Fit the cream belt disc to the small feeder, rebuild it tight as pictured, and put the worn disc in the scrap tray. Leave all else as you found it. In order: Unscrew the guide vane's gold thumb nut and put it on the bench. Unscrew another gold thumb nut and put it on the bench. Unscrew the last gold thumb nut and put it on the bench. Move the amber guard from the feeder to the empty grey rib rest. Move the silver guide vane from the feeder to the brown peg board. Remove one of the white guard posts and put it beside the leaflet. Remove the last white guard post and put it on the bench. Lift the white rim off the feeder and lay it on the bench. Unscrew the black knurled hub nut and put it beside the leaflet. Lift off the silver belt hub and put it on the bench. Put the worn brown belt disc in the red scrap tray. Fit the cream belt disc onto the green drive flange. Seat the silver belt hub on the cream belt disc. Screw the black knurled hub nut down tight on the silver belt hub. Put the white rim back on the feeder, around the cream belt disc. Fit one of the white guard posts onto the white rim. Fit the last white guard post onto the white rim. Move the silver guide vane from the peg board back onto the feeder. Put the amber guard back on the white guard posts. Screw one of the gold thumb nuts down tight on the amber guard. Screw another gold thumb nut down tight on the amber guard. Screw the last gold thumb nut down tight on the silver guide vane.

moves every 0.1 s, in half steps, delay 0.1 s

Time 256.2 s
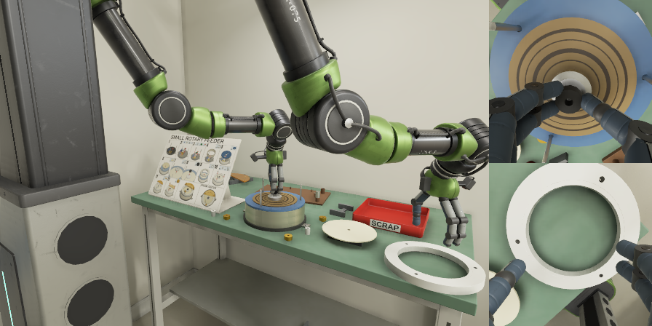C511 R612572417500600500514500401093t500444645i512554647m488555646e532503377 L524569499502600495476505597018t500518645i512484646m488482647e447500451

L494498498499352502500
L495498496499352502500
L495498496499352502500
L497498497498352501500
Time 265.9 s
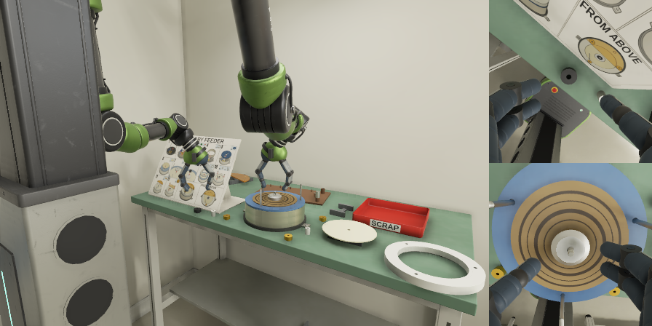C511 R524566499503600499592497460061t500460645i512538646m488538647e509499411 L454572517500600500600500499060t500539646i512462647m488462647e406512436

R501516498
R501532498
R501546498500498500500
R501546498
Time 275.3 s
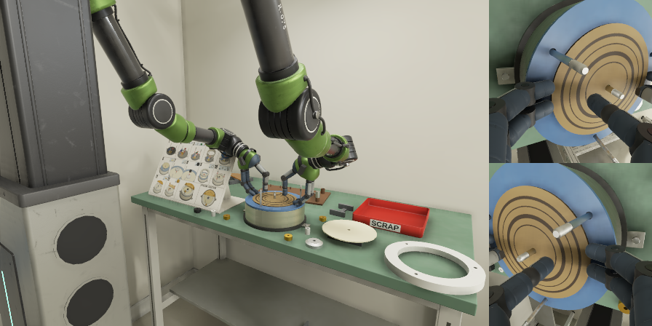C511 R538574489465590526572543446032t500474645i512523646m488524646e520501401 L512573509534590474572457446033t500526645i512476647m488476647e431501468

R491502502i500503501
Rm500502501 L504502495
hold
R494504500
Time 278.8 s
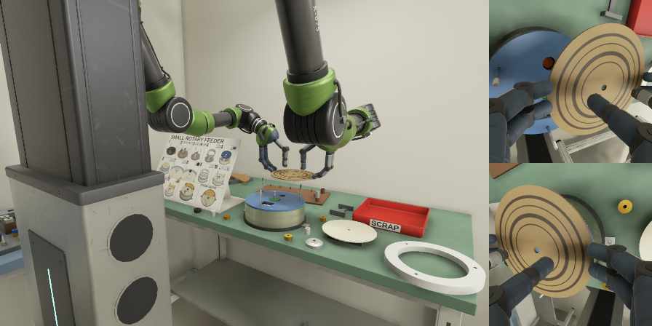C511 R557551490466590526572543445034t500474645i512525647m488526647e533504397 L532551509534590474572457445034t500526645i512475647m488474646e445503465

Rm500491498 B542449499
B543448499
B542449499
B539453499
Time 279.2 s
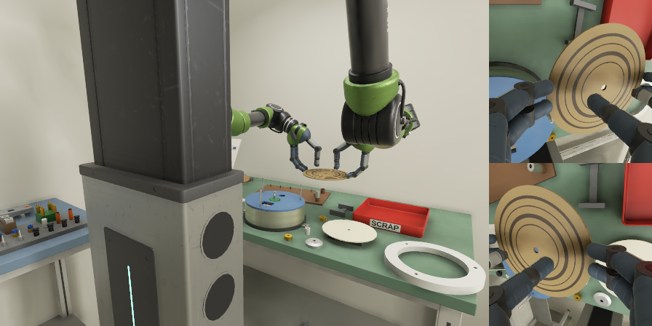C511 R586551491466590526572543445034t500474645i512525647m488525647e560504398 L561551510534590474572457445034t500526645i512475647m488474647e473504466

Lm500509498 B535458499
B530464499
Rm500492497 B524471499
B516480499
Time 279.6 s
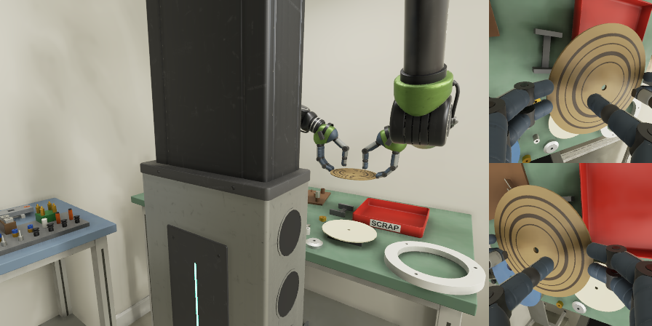C511 R609552491466590526571543445034t500474645i512525647m488525647e584504399 L584551511533591474572458445034t500526645i512475647m488475647e496504467

Lm500509497 B508490500
Rm500492498 Li500508498
hold
hold
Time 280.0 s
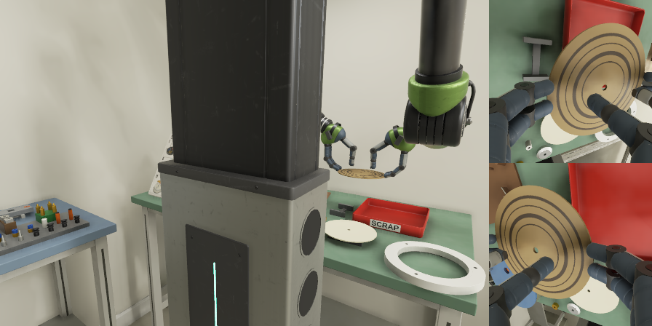C511 R613551491466590527572543445033t500474645i512524646m488525646e590504399 L588551511533590474572457445034t500526645i512475647m488475647e503504467

Ri500494498
Lm500509498
hold
hold
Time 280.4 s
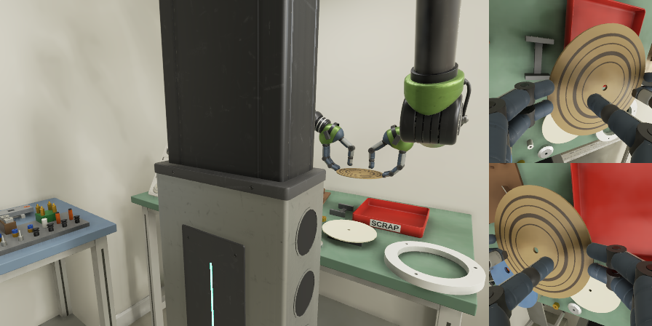C511 R613551492466590526572543445034t500474645i512525646m488525646e591504399 L588551511534590474572457445034t500526645i512475647m488475646e503504467

Ri500495499
Li500507498
Rm500492499
hold
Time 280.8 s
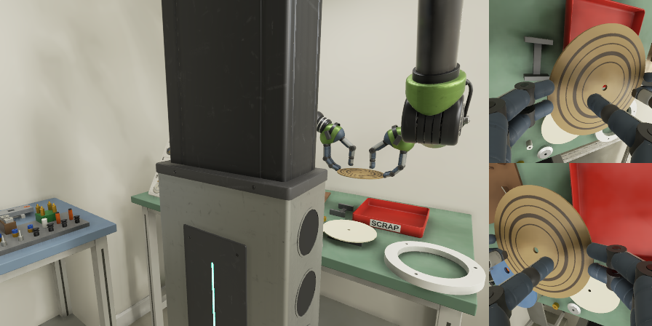C511 R613551491466590526572543445034t500474645i512525646m488525646e591504399 L588551511534590474572457445034t500526645i512475647m488475646e503504467

hold
R500500500i500494499m500491498 L506500493
R512508495501496498500 L517508484502496499500m500508498
R531518488502492494500m500490498 L535518473506492500500i500506499
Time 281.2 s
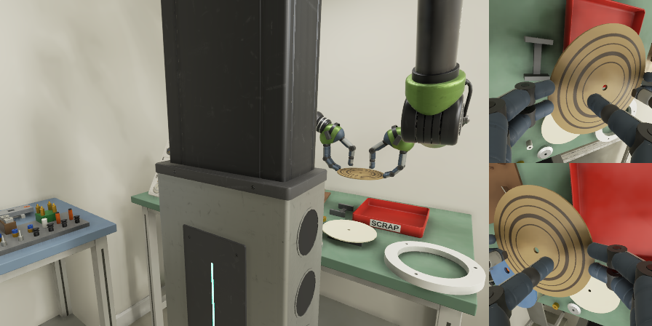C511 R613551491466590526572543445034t500474645i512525647m488526647e591504399 L588551511534590474572457445033t500526645i512476646m488476646e503504467

R552530480502488488500 L556530460511486503500
R568540475500484485500i500493499 L571540450513484504500
R579546472501482484500 L582548443515480505500
R584550471501480484500i500493498 L587550440517480505500i500505499
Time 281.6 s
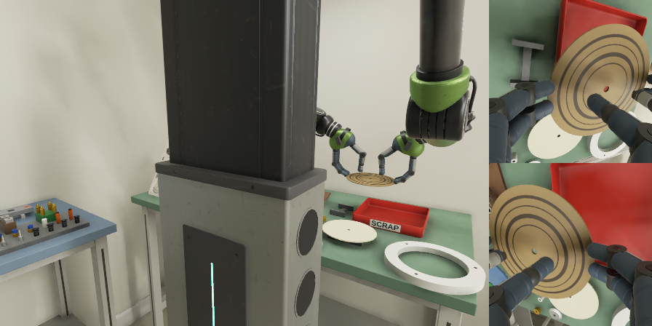C511 R622557488471593524578538450034t500474645i512525647m488525647e595502401 L597557506533593482577463448033t500526645i512476647m488476647e505504463

R578550471503482484500m500490497 L583550446517480505500
R564548475503484484500 L573548453513484504500m500508498
R543540482 L550540465510488501500m500508498
R522530490500494494500m500490497 L530528478
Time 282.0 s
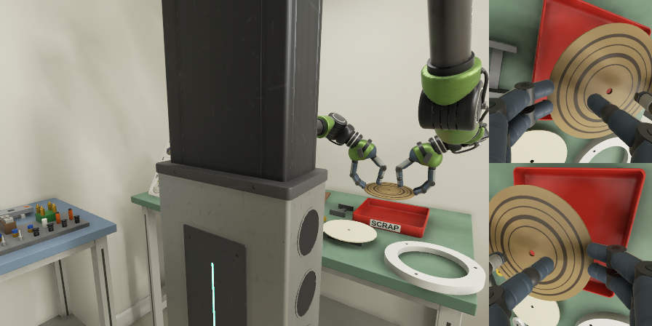C511 R636566484477595522586531459034t500474645i512525647m488525647e603497405 L610566498530595494583471453034t500526645i512475647m488475647e509504459

R506522495 L514518488502496499500
R498514499501498498500 L506512493
R494508500 Li500506498
hold
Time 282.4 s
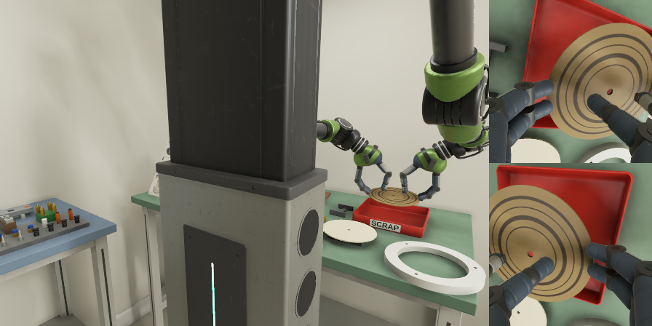C511 R639570483479595522587528460033t500474645i512524646m488524647e606495406 L612569496529595496585472455034t500526645i512475647m488475647e511504458

hold
Ri500495499
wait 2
R492504500501500498500 L503502497502500499500i500507498m500509497
R490510499502500494500m500491498 L504508495506500502500
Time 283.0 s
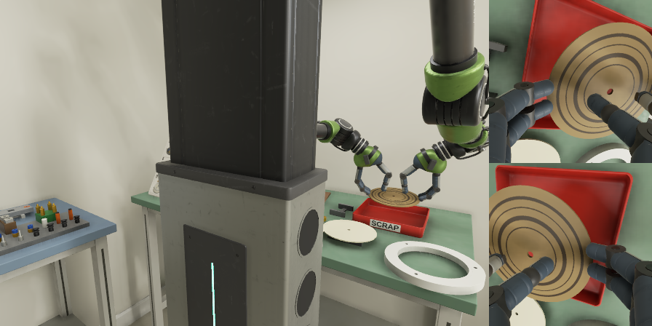C511 R639570483479595522587528460033t500474645i512524646m488524646e606495406 L612570496530595496585472455034t500526645i512475647m488475647e511504458

R487518500503500489500i500496499 L504516493511500503500
R487524500504502487500 L504522493515498507500
R487528500503502482500 L505526491517498507500
R488532498503502482500 L505530491517498507500m500509498
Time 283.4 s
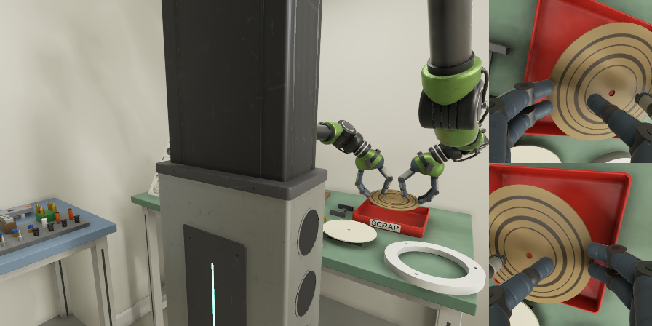C511 R638573483486596523589523460034t500474645i512525647m488525647e603497405 L612573496526596503586478454034t500526645i512475646m488475646e511504457

R488534498503502482500 L504532493515498505500i500506499
R488536498504502487500 L504532493513498504500
R491532502503502490500m500490497 L504530495510498503500
R492530500502500494500 L503526497506498502500
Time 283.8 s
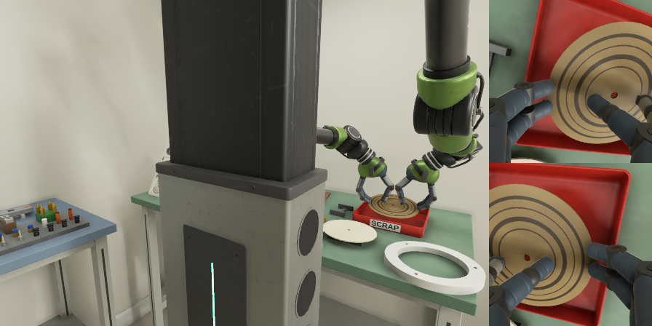C511 R638579483496597525590515459034t500474645i512525647m488525647e599500402 L613579495522597511587486453034t500526645i512475647m488475647e512504455

R492526500 L503524497
R492524500 L503522497i500506499
R491522502t500499501 L503520497
R491520502t500498501 L503518497
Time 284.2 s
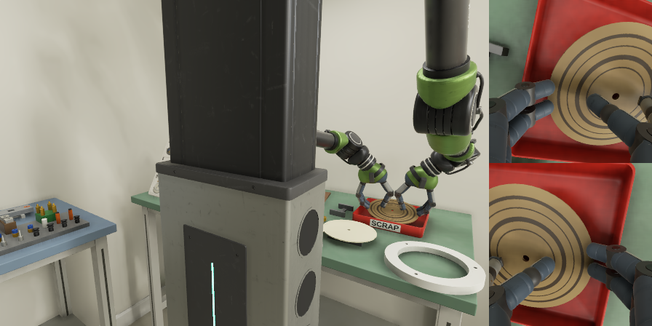C511 R638584482497597525590513459032t500475645i512525646m488525647e599500403 L612584495521597513588487454033t500525645i512476647m488476647e514503456

R493518502 L503514497
R493514502 L503510497
L503506497m500508498
Li500505499
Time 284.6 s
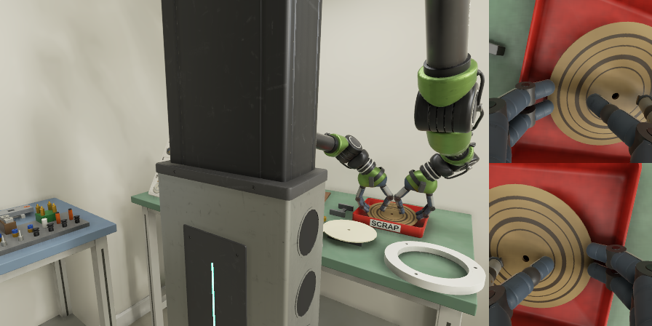C511 R638587483497597525590513459033t500474646i512524646m488525647e601498404 L612587495521597513588487454033t500525645i512476647m488476647e515503456

R492502500m500491497 Lt500501501
hold
Rt500499499
Ri500497499 Lt500501500i500505498
hold
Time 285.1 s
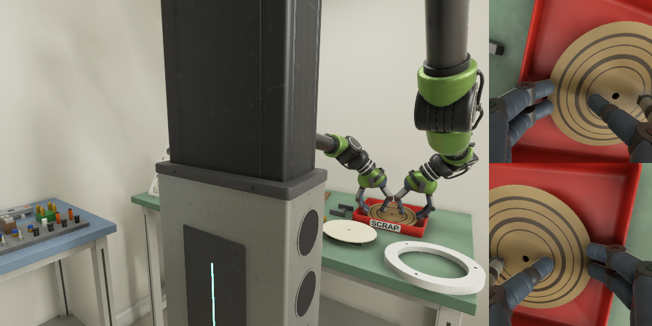C511 R638587483498597525590512459033t500474646i512524646m488524646e601498405 L612587495521597513588487454034t500526646i512475647m488475647e515502456

R494500498i500497500m500492498 L502494499
R494498498 L500494500
R497496497 L498492499
R499496496 L496492501m500507498
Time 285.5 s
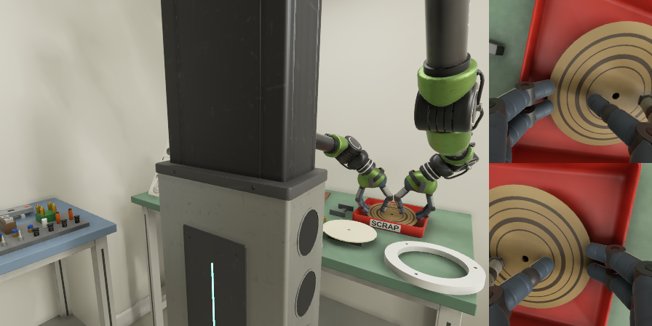C511 R638587483498597525590513459033t500474645i512524647m488524646e601498405 L612587495521597513588487454034t500526646i512476646m488476647e515503456

R502494494i500498499 L496490501t500500499
R501492496t500501501i500499500 L494490500
R501490496i500501500m500495499 L496490501t500499500i500502500
R501482498499500504500t500501500i500502500 L496482501496500499500i500501500m500503499
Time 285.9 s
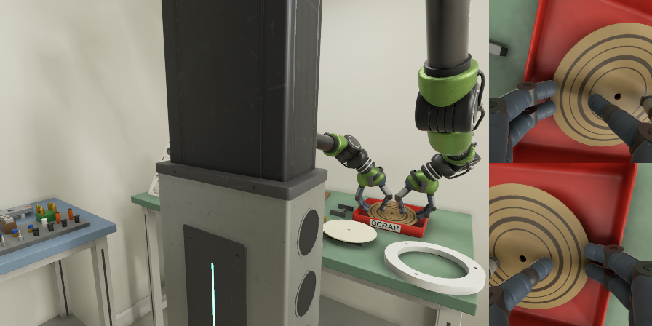C511 R639586482497597525590513459032t500473645i512522646m488522646e601498404 L612586496521597513588487454031t500527645i512478645m488478646e514503456

R501470498498500508500i500502500m500497499 L497468503492500498500i500499500m500502499
R500454500495500511500m500499500 L497454503488502498500i500497501m500501500
R502442501492498512500i500501500m500504501 L497442503486502498500i500496501m500496501
R502434501492498514500m500506501 L497434503484502497500m500495502
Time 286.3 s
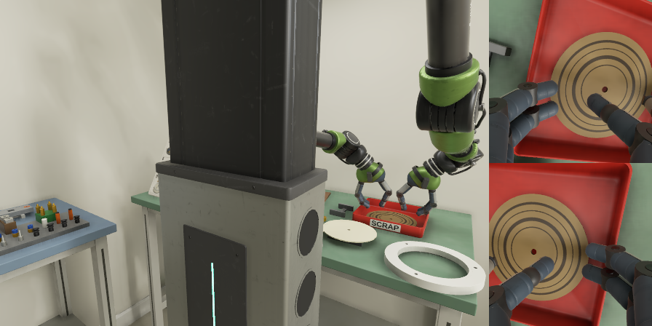C511 R639582482494597524590516459030t500474645i512524646m488519645e602498404 L612582496522597510587485454030t500526646i512478646m488481645e513504456

R502430501491498516500m500505501 L497432503482502497500
R502436501492498514500 L495438503482502497500
R500444500494498513500 L497446503486500498500
R500460500495500509500 L498460501490500499500
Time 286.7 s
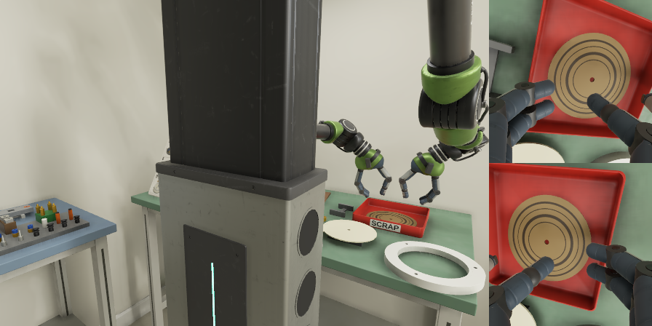C511 R639572482486597519589521459033t500474645i512524646m488524646e604496406 L611571497524597500586479455033t500526646i512476646m488476647e512504457

R500476500
hold
hold
hold
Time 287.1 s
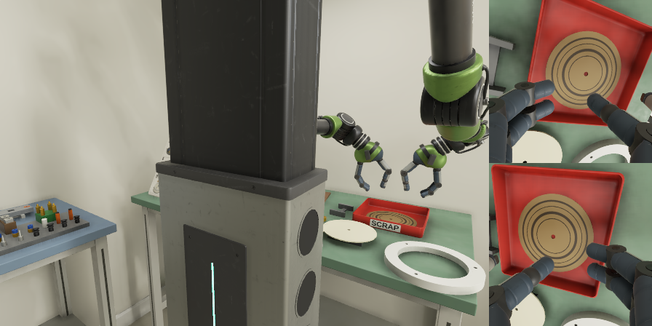C511 R640567482482597517588524458033t500474645i512524646m488524646e605495407 L611566497524597496586476456033t500526646i512476646m488476647e512504458

hold
hold
R496498499 L496498499
R494498498
hold
L496498499
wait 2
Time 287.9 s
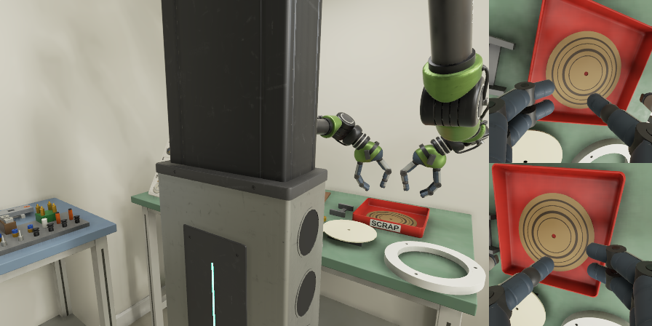C511 R639567482482597517588524458033t500474645i512524646m488524646e605496406 L611566497524597496586476456033t500526646i512476646m488476647e511504458

R474502484501508502500 L474504490497514497500
R448504466500520506500 L446508478493530494500
R417510442502532509500 L411516463488550492500
R398510428503540511500 L388518454484562491500
R385512417505544512500 L374522448482572490500
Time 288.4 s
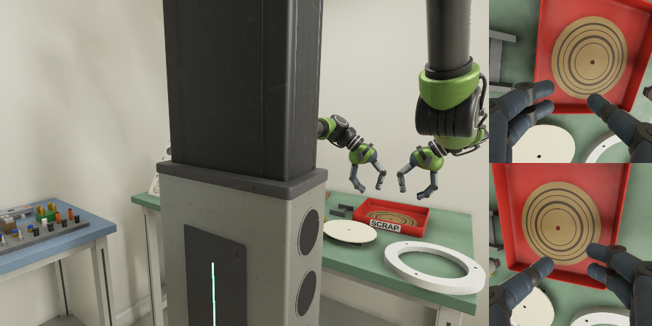C511 R633568478481596519583526451033t500474645i512524646m488524646e597502399 L605568494526596490579473445033t500526646i512476646m488476647e507505457

R381514416507548512500 L370524446480576492500
R379516416507548512500 L376524448479576494500
R379518416507548512500 L388524454480570498500
R379516416509548511500 L416530466484552499500
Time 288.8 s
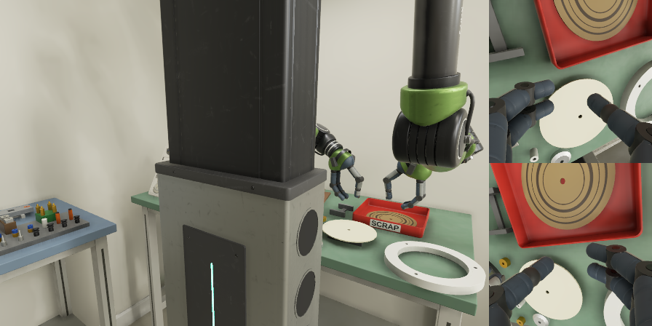C511 R614570464481594527565533432033t500474645i512524646m488524646e575511377 L584572485522593470549463421033t500526646i512476646m488476647e502507457

R382516414509548511500 L444536477489534501500
R385514417510548509500 L470528487
R395516425510544509500 L486516492
R421526443508532507500
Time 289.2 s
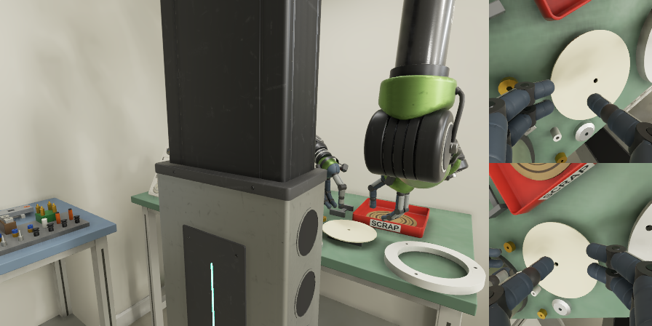C511 R594573451483592536542540418033t500474645i512524646m488524646e553510354 L572577480514590459529456415033t500526646i512476646m488476647e502506459

R449534462505520504500
R477528480 L500500500
hold
R497506497
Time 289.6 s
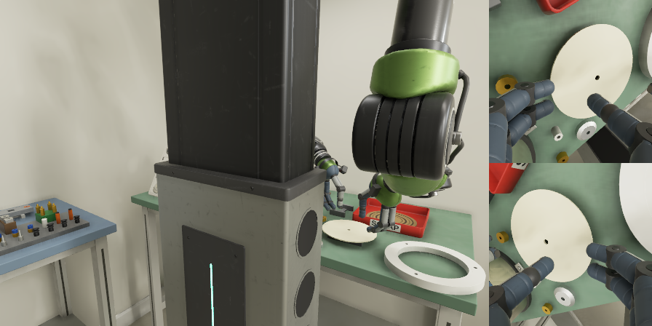C511 R584577443487590541528543415033t500474645i512524646m488524646e545505342 L572578479514590458528456415033t500526646i512476646m488476647e502506460

hold
hold
hold
hold
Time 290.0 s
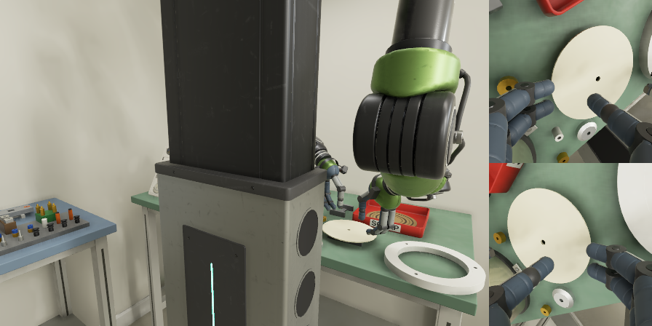C511 R584578443487590541528543414033t500474645i512524646m488524646e545505342 L572578480514590458528456415033t500526646i512476646m488476647e502506460

hold
hold
hold
hold
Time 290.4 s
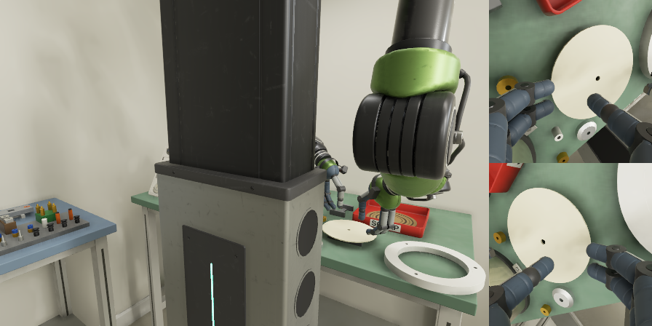C511 R584578443487590541528544414033t500474645i512524646m488524646e545505342 L572578479514590458528456415033t500526646i512476646m488476647e502506460

R498504499 L499504498
R498508499 L499510496
R498518501 L499518496
R498524501 L499524496500502500500
R498528501 L499528496
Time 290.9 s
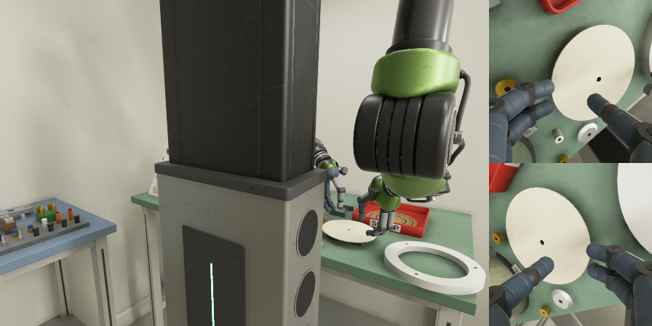C511 R583579443487590541528544414033t500474645i512524646m488524646e546506342 L572579479514590458528456415033t500526646i512476646m488476647e503506460

R498526499 L499528496
R498524499 L501524498
R498520499 L499520498
R498516499 L499514498
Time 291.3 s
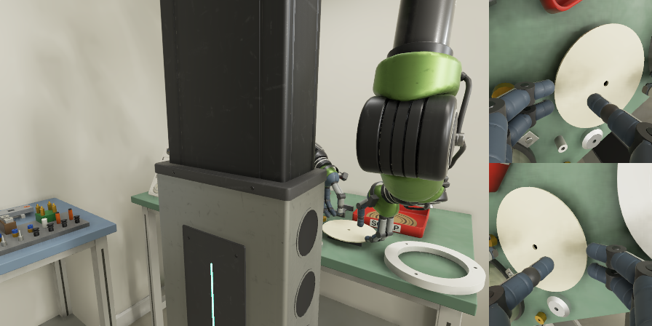C511 R583584443487590541528544414033t500474645i512524646m488524646e547506343 L572584479513590458527456414033t500526646i512476646m488476647e505505462

R498510499 L499510498
R498506501 L501506496
R497502503 L500502494
R496500507 L501500490
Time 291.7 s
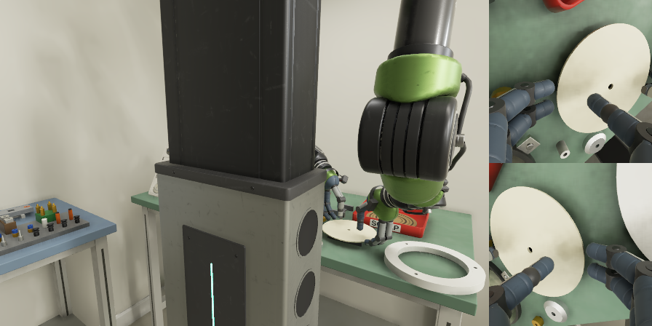C511 R583586444487590541528544414033t500474645i512524646m488524646e548507344 L572586478513590458527456414033t500526646i512476646m488476647e506504462

R495500509 L501500490
R495500509 L502500488
R495498509 L502498488
R495498509 L502498488
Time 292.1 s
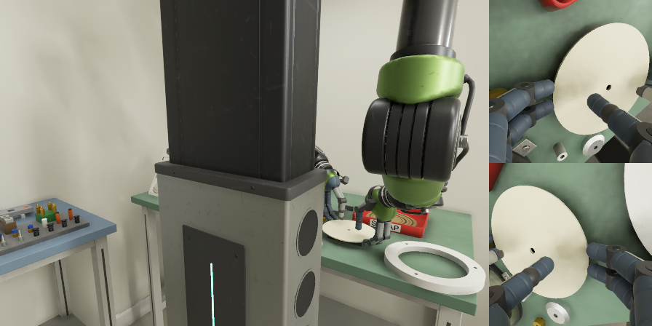C511 R583587445487590541528543414033t500474645i512524646m488524646e549507344 L572587477513590458528456414033t500526646i512476646m488476647e505505462

R496498507
L500500492
R499500504502500501500i500499500 Lm500501499
Rm500497500
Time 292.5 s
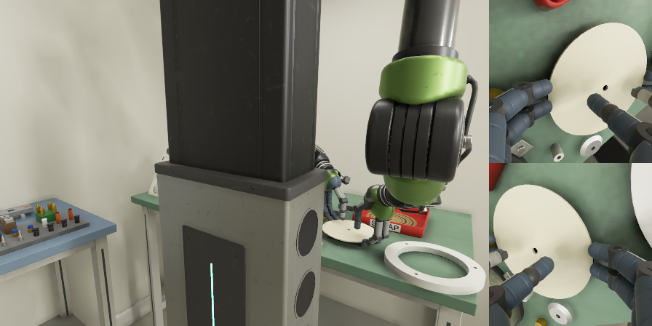C511 R582587446487590541528543414035t500474645i512526646m488527647e550507344 L573586476513590459528457414035t500526646i512473647m488474647e505505461

Ri500498500m500496500 Li500503500m500502499
Ri500497500 Li500504500
Rm500495499 Lm500503500
R499498504m500494499 L499500496i500505500
R499496504i500496500m500494499 L499496496
R497492503m500494499 L497492495i500505499m500504499
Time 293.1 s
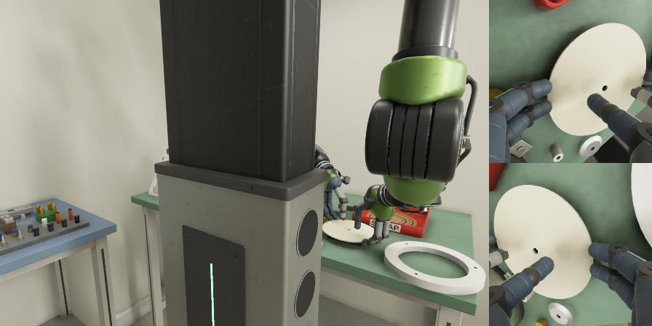C511 R582586446487590541528543414035t500474645i512526647m488527647e550507344 L573586476513590459528457414035t500526646i512473647m488474647e505505461

R498488501m500493499 L497490495i500506499
R504480507502498501500 L500484500498498499500
R511472518502494501500i500496499m500493499 L505474512498492499500
R525462537500486500500 L509462526498486499500i500506499
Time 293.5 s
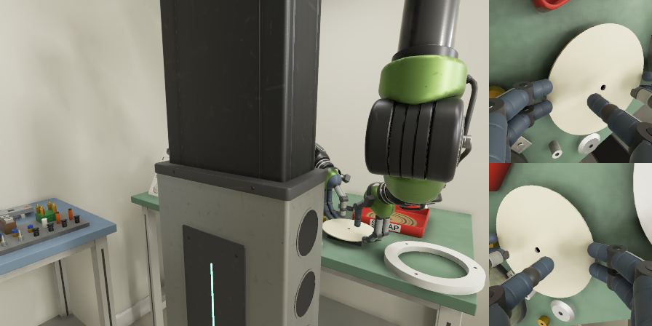C511 R583584447486590541528544415035t500474645i512526647m488526647e549507344 L573584476513590459528457414035t500526646i512474647m488474647e504506460

R538452555500480500500i500496499m500493499 L515452540500480500500i500507498m500504499
R550442571500474500500i500496499m500493499 L522444552500474500500
R560436585502468501500m500492499 L527438562500468500500
R566430595502464501500 L530432567499464498500
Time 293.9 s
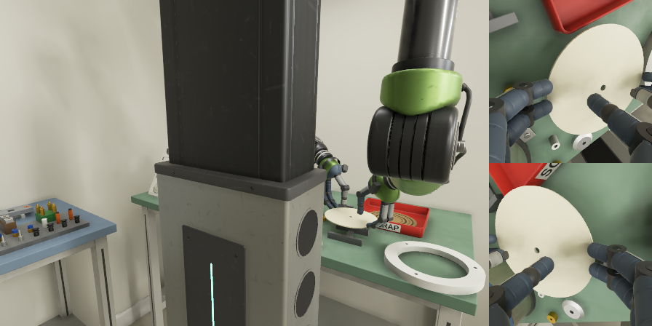C511 R589577455482590539538543418035t500474645i512526647m488526647e554510352 L576577484518590461538457418035t500526646i512474647m488474647e503506460

R570424600502462501500i500495499 L531428572499462498500i500508498
R569422604500462500500m500491498 L533424572499462498500m500505499
R567422604500460500500 L535424571498462499500
R562426600500462500500m500491497 L534428567498462499500i500509498
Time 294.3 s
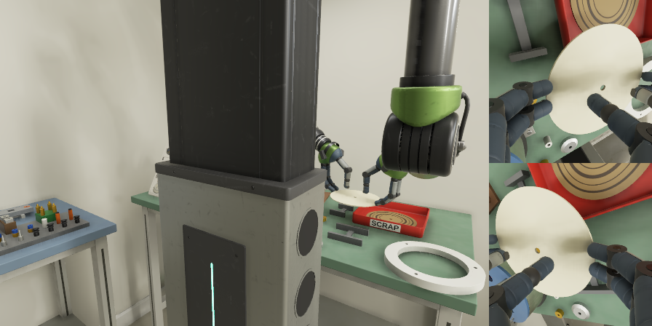C511 R600565472474590535555543428035t500474645i512526647m488526648e568512370 L581565497526590466555457428035t500526646i512474647m488474647e502505463

R558430593502464501500m500490497 L532434562498464499500
R551438582502470501500i500494498 L528440552499470498500
R540446568502474501500 L525448543499476498500m500506499
R527460550502482501500 L519462529501482498500i500510498
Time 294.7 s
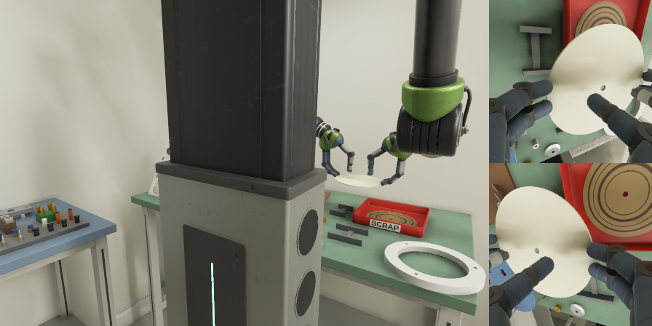C511 R610555487467590529568543440034t500474645i512525647m488525647e584508391 L586554508532590471568457440035t500526646i512474647m488474647e503504466

R512476529m500491497 L511478514
hold
Ri500496499 Li500510497
hold
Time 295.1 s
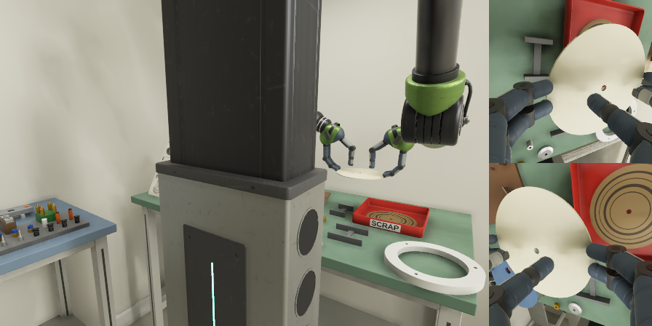C511 R613551491466590527571543445033t500474645i512524646m488525646e590504399 L588551511534590474571457445035t500526646i512474647m488475647e503504467

Li500511497m500506499
hold
B499501500
Ri500496500m500490498 B494507500
B487516500
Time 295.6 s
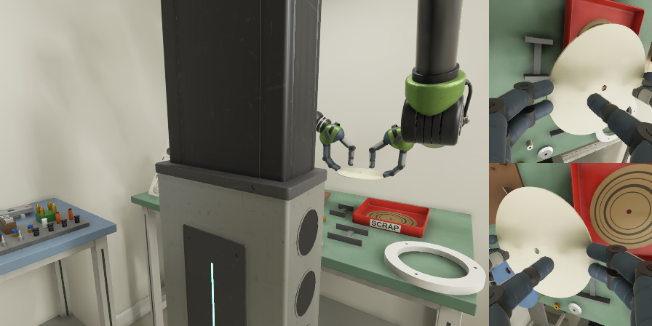C511 R613551492466590527571543445034t500474645i512525646m488525646e590504399 L588551511534590474571457445034t500526646i512474647m488475647e503504467

Li500511497 B479525500
B473533500
B467541501
Rm500489497 B462546501
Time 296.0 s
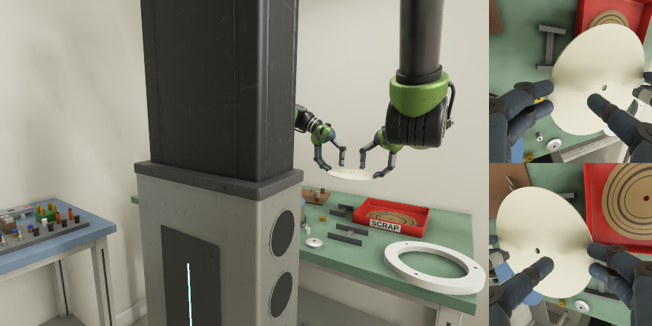C511 R601551491466590527571544445034t500474645i512525647m488526647e578504398 L577551510534591474572458445034t500526646i512475647m488476647e490504466

B458550501
Ri500495499m500488497 B457552500
B457552500
B458550500
